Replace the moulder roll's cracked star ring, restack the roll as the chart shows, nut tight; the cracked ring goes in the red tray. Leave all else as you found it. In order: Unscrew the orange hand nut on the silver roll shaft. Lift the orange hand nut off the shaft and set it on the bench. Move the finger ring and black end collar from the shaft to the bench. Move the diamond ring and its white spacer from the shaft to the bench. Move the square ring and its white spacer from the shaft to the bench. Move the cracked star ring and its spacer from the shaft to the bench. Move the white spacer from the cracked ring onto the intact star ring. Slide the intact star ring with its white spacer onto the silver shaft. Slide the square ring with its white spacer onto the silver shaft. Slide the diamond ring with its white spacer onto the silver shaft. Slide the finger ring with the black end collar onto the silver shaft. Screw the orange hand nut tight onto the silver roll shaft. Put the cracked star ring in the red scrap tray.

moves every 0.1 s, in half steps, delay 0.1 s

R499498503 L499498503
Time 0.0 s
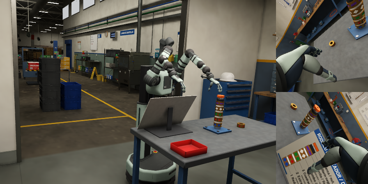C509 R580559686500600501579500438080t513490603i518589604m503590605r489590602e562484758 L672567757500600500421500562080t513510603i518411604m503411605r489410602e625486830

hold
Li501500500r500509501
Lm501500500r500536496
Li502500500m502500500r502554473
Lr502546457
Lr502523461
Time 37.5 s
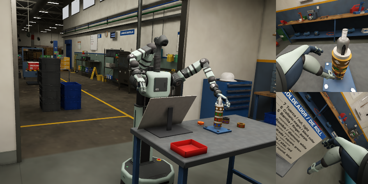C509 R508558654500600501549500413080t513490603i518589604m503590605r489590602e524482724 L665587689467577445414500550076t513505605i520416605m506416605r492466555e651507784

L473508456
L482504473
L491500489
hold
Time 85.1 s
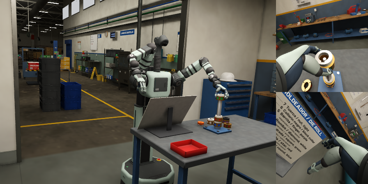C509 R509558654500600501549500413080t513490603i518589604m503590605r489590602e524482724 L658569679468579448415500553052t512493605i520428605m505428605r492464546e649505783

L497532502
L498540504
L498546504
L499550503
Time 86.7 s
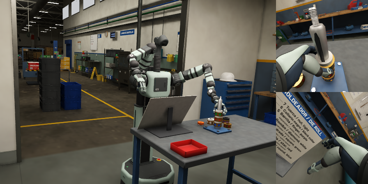C509 R508558654500600501549500413080t513490603i518589604m503590605r489590602e524482724 L658598679468580448415500552053t513494605i520428605m505428605r492464546e655518774

Lt501491500i499504500m500504500
L498498501t500501500i500499500m500499500
hold
Li500499500m500499500
L498498504t500500499i500499500m500499500
L501496511t500502500i500497500m500497500
L508492518t500507500i500493500m500493500r500501503
L516488537t500509500i500491500m500490500r500502505
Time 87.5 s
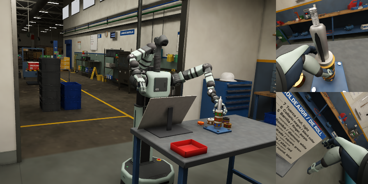C509 R508559654500600501549500413080t513490603i518589604m503590605r489590602e524482724 L658598680468580449415500552057t513495604i520425605m505425605r492464546e655518774

L523488553500502500500t500509500i500490500m500489500r500502507
L523498570498508501500t500508499i500491499m500490500
L518510580498514501500t500507499r500500504e521534594
L510522586498518501500
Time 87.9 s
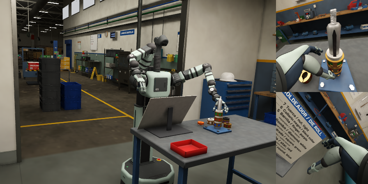C509 R508559654501600501549500413080t513490603i518589604m503590605r489590602e524482724 L663597692466579449417500555080t513507604i520412605m505412606r492467553e659521792

L506532591499522503500
L502538593498524504500r500500501
L501538591497526502500
L498536582497528502500e488536569
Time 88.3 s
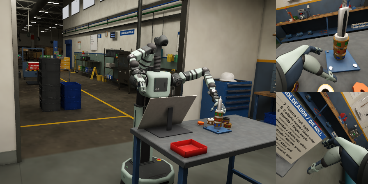C509 R508558654500600501549500413080t513490603i518589604m503590605r489590602e524482724 L665603709459578453425500566080t513511603i520411604m505410605r492466555e660530809

L497536571497526502500e490492527
L494544554500516500500e498484497
L490550531e505496481
L489542513e508508482
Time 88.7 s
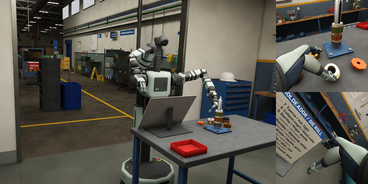C509 R508558654500600501549500413080t513490603i518589604m503590605r489590602e524482723 L664613724450577459437501578080t513511603i520411604m505410605r492466555e659533816

L492526502e507510484
L496510500
L497502499500500500500
hold
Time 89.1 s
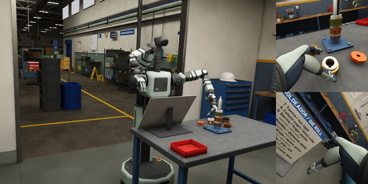C509 R509558654500600501549500413080t513490603i518589604m503590605r489590602e524482723 L663618725450577460437500578080t513511603i520411604m505410605r492466555e660534815

hold
L495508498t500498501i500502501m500502500
L491520496t500495501i500505501m500505500
L486534492t500492501i500508501m500509500
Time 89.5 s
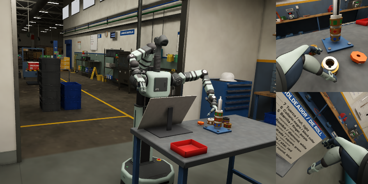C509 R508558654500600501549500413080t513490603i518589604m503590605r489590602e524482723 L663619724450577460437500578080t513510603i520411604m505410605r492466555e660535815

L485538490t500489501i500510500m501511500
L486534492t500490501i500510500m501511500
L489524493i500510500m500511500
L494514497t499504500i500511500m500511500
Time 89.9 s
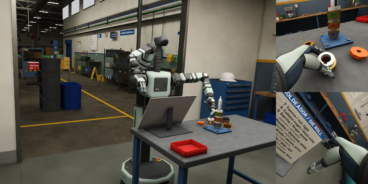C509 R509558654500600501549500413080t513490603i518589604m503590605r489590602e524482724 L660626722450577460437500578066t513502605i520423605m505422605r492466555e662542813

Lt499510498i500511500m500512500
Lt500499500i499500500m500501499
Lt501481501i499504499m500505498r500500498
Lt501467500i499509499m499510497
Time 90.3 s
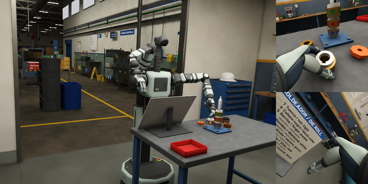C509 R509559654500600501549500413080t513490603i518589604m503590605r489590602e524482723 L660628722450577459437501578061t512505605i520432606m506431606r492466555e662543811

Lt501470498i499513498m499513497r500500497
Lt501472496i499516497m499517496
Lr500500498
Lr500500498
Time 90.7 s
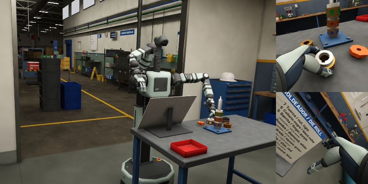C509 R508558654500600501549500413080t513490603i518589604m503590605r489590602e524482724 L660628722450577460437500578053t512496606i520431605m505430605r492466553e662543811

L498496501t502472497i498515498r500500498
L497494502
L497484502m500515497r500500498
L498472501e494496522
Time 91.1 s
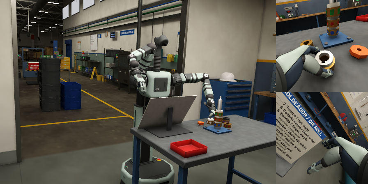C509 R509558654500600501549500413080t513490603i518589604m503590605r489590602e524482724 L660628722450577460437500578052t512497605i520432605m505431605r492466551e662543811

L498446497e489490534
L499424494t503471497r500499498e488470523
L500404484500496500500e489440504
L504396475502490499500e487412477
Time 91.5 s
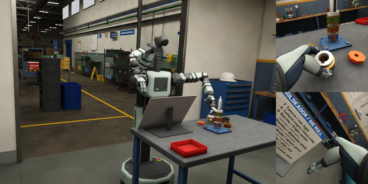C509 R509558654500600501549500413080t513490603i518589604m503590605r489590602e524482723 L660619721450577460437500578052t511497605i519432605m505431605r492466549e660540816

L503394461502486499500e486412467
L504400454502482499500r500499499e483424466
L506400450501482497500
L506402450501482497500
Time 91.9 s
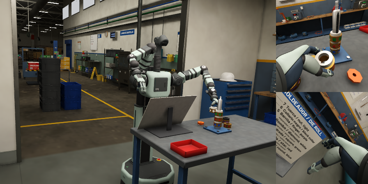C509 R508559654500600501549500413080t513490603i518589604m503590605r489590602e524482723 L661599714454577456430499571052t511497605i519432605m505431605r492465547e657523812

L505402449501482497500e478442464
L505402449501482497500e475446464
L506402450502482499500
L506402450502482499500
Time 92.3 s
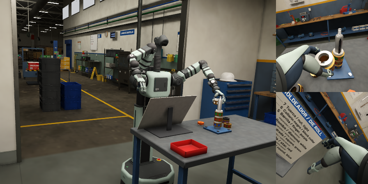C509 R509558654500600501549500413080t513490603i518589604m503590605r489590602e524482724 L663580703462579451421500562052t511497605i519432605m505431605r492464547e652510805

L503412457501484497500
L503426464501486497500
L501448477500490500500
L499468487500494500500
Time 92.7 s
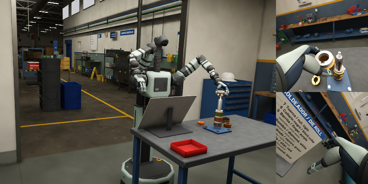C509 R508559654500600501549500413080t513490603i518589604m503590605r489590602e524482724 L665562693468580448415500552052t512497605i519432605m505431605r492464547e645499796

L500482496
L500490500
hold
hold
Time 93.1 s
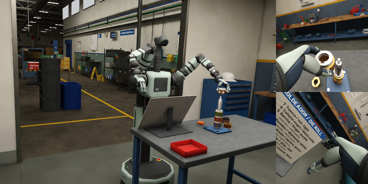C509 R509558654500600501549500413080t513490603i518589604m503590605r489590602e524482724 L665558691470580448413500550052t512497605i519432605m505431605r492464547e643497794

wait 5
L493494492
L486494480
L475496459
L466500448500498500500
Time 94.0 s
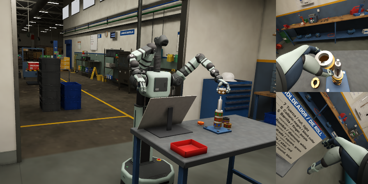C509 R509558654500600501549500413080t513490603i518589604m503590605r489590602e524482724 L664558689470580448413500550052t512497605i519432605m505431605r492464547e642496792

L469508453
L480518468
L489528485
L497532499
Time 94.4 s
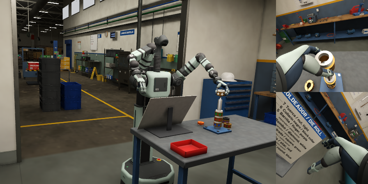C509 R508559654500600501549501413080t513490603i518589604m503590605r489590602e524482724 L659561679470580448413500549052t512497605i519432605m505432605r492464547e640496782

L498530505
L498528504
L497526502
L498526501
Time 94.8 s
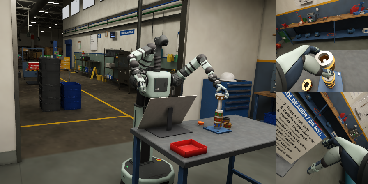C509 R509558654500600501549500413080t513490603i518589604m503590605r489590602e524482724 L659568678470580447413500549052t512497605i519432605m505431605r492464547e642498779

L498532504
L498536504
L498542504
L498544504
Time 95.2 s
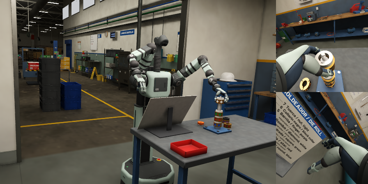C509 R508559654500600501549500413080t513490603i518589604m503590605r489590602e524482724 L659576678470580447413500549052t512497605i519432605m505431605r492464547e644501777

L498540504
L498536504
L498528504
L499518503
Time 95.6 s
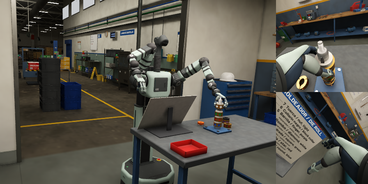C509 R508559654500600501549500413080t513490603i518589604m503590605r489590602e524482724 L659585678470580447413500549052t512497605i519432605m505431605r492464547e647505773

L499508503
hold
hold
hold
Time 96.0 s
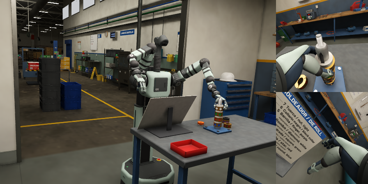C509 R508558654500600501549500413080t513490603i518589604m503590605r489590602e524482724 L659588678470579447413500549052t512497605i519432605m505431605r492464547e648507772

L497498502t502478499i499511499m500511498
Lt501493501i500504500m500504500
L497496502t500501500i500499500m500499500
hold
Li500499500m500499500
L499496503t501500500i500499500
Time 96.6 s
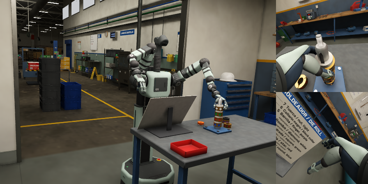C509 R508558654500600501549500413080t513490603i518589604m503590605r489590602e524482724 L659588678470580447413500549056t511499605i520431605m505430605r492464547e648507772

L503494510t500503500i500497500m500497500
L509492520t501508500i500491500m500491500r500501502
L520490539t501511498i500485500m500485500r500501504
L530490557t501508498i500485499m500485500r500501504
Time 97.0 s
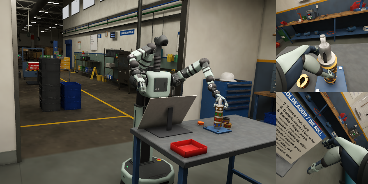C509 R508559654500600501549500413080t513490603i518589604m503590605r489590602e524482724 L660587681470580447413500549067t512504605i520425606m505424606r492465548e648506774

L540500571i500489499m500489500r500501505
L546512577498500501500r500501505e529528580
L551526582
L554534582498500501500
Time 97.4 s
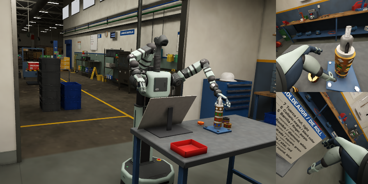C509 R508558654501600501549500413080t513490603i518589604m503590605r489590602e524482724 L669588696470579447413500549080t513510603i520412605m505411606r492466554e653509789

L555538584r500500501
L552538583498500501500
L549538583
L551538582498500501500e499518539
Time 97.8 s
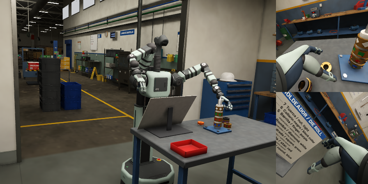C509 R509558654500600501549500413080t513490603i518589604m503590605r489590602e524482723 L681596713469578446413500549080t513510603i520412605m505410606r492466555e656518806

L552538583498500501500e496496509
L554536582497498499500e498490492
L550536580498498501500e505500484
L545536571498500501500e510512481
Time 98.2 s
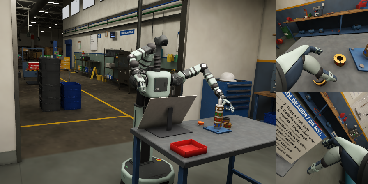C509 R508558654500600501549500413080t513490603i518589604m503590605r489590602e524482723 L692605730469577444413500549080t513510603i520412605m505410606r492466555e656519810

L531544551e515530489
L516550528
L502542508
L496526498
